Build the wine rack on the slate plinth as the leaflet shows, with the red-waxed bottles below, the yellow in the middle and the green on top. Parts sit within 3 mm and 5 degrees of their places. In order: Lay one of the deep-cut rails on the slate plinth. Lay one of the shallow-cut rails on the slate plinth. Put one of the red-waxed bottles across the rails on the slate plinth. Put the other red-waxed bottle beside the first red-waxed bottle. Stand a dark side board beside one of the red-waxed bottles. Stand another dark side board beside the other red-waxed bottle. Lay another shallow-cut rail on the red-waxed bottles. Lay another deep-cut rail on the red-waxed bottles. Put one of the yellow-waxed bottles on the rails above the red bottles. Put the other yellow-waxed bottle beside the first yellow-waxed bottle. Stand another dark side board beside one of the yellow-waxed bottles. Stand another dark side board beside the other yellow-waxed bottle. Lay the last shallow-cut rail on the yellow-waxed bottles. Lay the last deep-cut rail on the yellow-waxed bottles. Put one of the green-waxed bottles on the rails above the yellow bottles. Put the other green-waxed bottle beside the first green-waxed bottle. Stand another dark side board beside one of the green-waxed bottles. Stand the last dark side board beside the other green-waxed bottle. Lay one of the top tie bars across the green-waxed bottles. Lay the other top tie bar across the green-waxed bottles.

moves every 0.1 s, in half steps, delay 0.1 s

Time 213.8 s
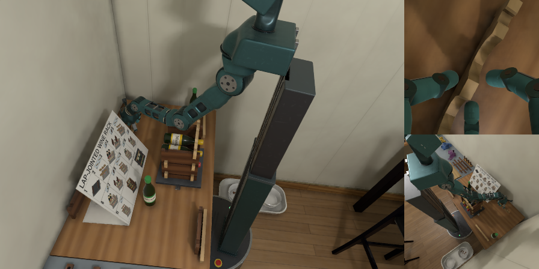C545 R427750507502594533600500493035t500476652i523513652m477513652e499682455

Rt500505500i496498500m503498500
Rt500505500i496498500m503498500
Rt500505500i496498500m503498500
Rt500505500i496498500m503498500
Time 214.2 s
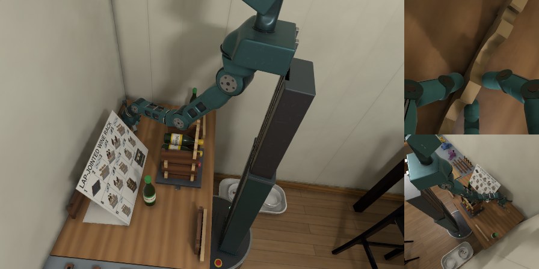C545 R427751508502594534600500493025t500481652i518511652m480511652e499682455

Rt500499500i501500500m503498501
Rm504498501
Rm504497500
Rm506497500
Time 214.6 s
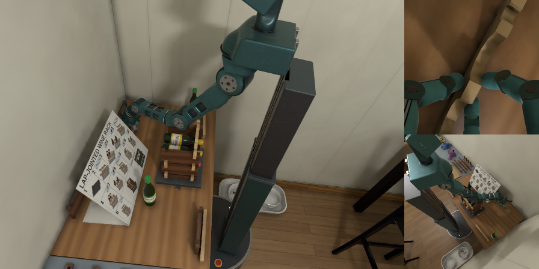C545 R427751507502594534600500493023t500480653i519511652m484509653e499682455

Rm506497499
Rt500501499i499500500m502499499
Rt500514493i484491491m516491490
Rt500527485i470482479m529483477
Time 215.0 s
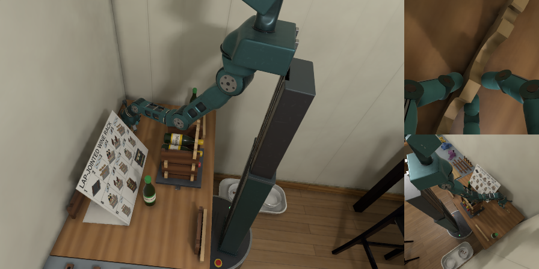C545 R427751507502594533600500493015t500481652i513508650m489506651e499682455

Rt500534478i463479468m536479466
Rt500535476i472484477m532481470
Rt500536477i478486482m527483475
R500498500i480487483m525483476
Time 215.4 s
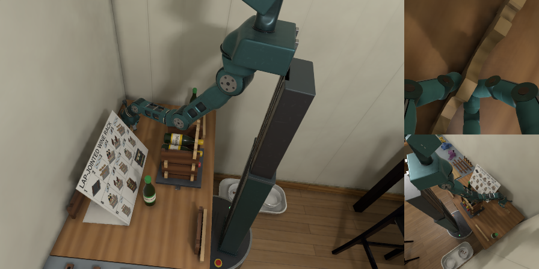C545 R427751508502594533600500493007t500479653i506504646m494503648e499682455

R500486500i480486483m525483476
R500470500i480486483m525482476
R497448496t500537476i481485483m524482476
R495426493499502502500i481485484m524481476
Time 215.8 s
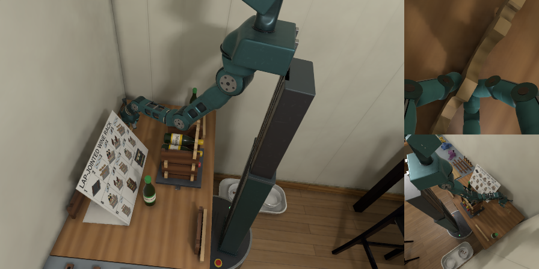C545 R427745507502594534600500494007t500479653i506504647m494503649e500683454

R483404485496504503500i482484484m523480476
R472390475496506504500i482484484m523480476
R464382464494506508500t500537475i483484484m523480476
R463384457494506508500i483484484m522479476
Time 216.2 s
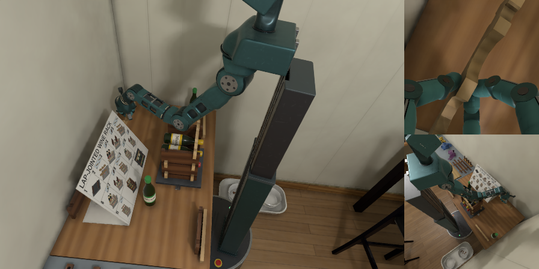C545 R422723502499595531599504490007t500479653i506504647m494503649e497681453

R461386453493506510500i484483485m522479477
R463388450493504510500i484483486m521479477
R469390442494502508500t500538474i485483486m521478477
R476394432495498506500i485483486m521478477
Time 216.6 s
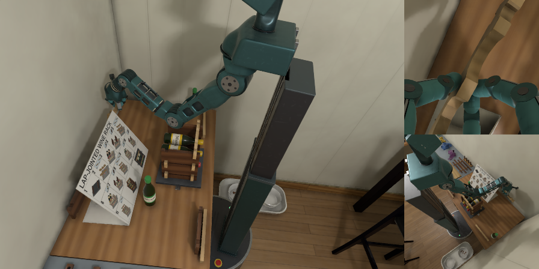C545 R414699491493596526599511487007t500479653i506504647m494503649e490676452

R486404417496490504500i486483486m520478477
R497418404499482502500i486483487m520478478
R507440392503476499500i487483487m520477478
R515460380506472496500t500538473i488483487m519477478
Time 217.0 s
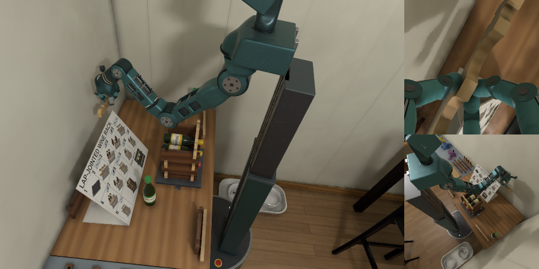C545 R413682472488596525599513498007t500479653i506504647m494503649e484674445

R521476374507470495500i488483488m519477478
R523484373508470493500i489483489m518477479
R525490374508470493500i489483489m518476479
R526494372510468494500i490482489m518476479
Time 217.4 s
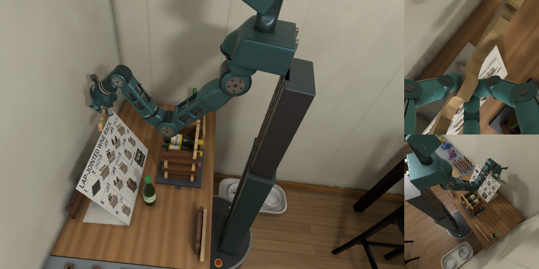C545 R418678442486595528597508523007t500479652i506504647m494503649e485676432

R526496381510470494500t500539473i491482490m517476480
R525496392507472495500i491482490m517476479
R520496416504478496500t500539472i492482490m516475479
R514498440504484497500i492482491m516475480
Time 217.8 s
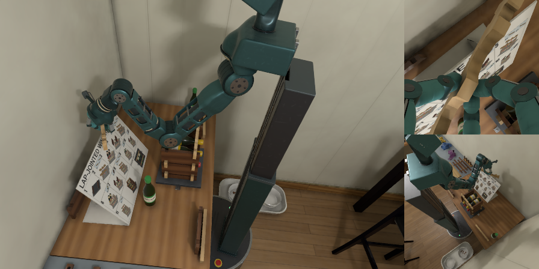C545 R423677423483594531592503540007t500479652i506504647m494503649e487677420

R506498470i493482491m516476480
Ri493481491m516476480
R500500500i494481491m516476480
Ri494481491m516476480
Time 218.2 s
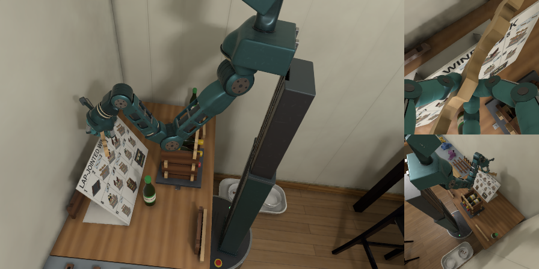C545 R423677419483594531590503543007t500479652i506504647m494503649e487676418

Rt499539471i494481491m516476480 B499500499
R500498500t499539471i494481491m516476480 B495500493
Rt499539471i494481492m516476481 B486500480
R503498504t499539471i494481492m516476481 B475501464
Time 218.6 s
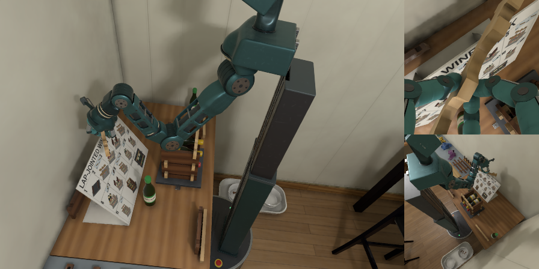C545 R425677421484594531591502540007t500479652i506504647m494503649e489676419

Ri494481492m516476481 B465502450
Ri494481492m516476481 B458502439
Ri495481492m516476481 B452503433
R503498499i495481492m516476481 B449503427
